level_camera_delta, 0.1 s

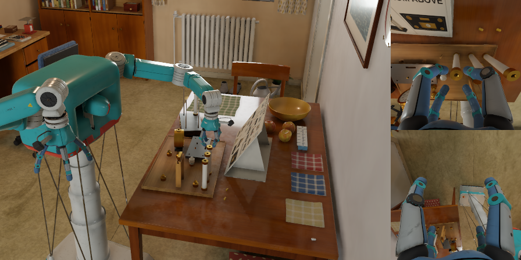R -361 639 959, -1 100 1, -45 -1 89, 126, tips 0 -73 123, 72 0 123, 0 72 123, -72 0 123. L 80 914 1556, 0 100 1, 57 1 -82, 42, tips 0 27 123, 27 0 123, 0 -28 123, -27 0 123. Base. Camera 1847, 1 48 88, 100 -2 0

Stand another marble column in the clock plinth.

R500500500 L498510500500500500499t500499500i501500500m500500500r500500500
